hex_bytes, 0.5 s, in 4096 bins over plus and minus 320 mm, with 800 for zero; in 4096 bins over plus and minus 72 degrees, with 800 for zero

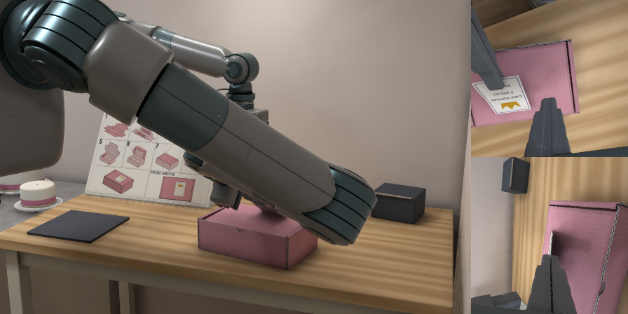R 55 396 1269, 43 58 69, -30 82 -49, 0. L 10 365 1352, -1 100 0, -85 -1 52, 0. Base. Camera 529, 0 23 97, 100 0 0

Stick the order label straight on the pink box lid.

7FD8C082B800800800FEF7E667F8E9800800800FFA800800800
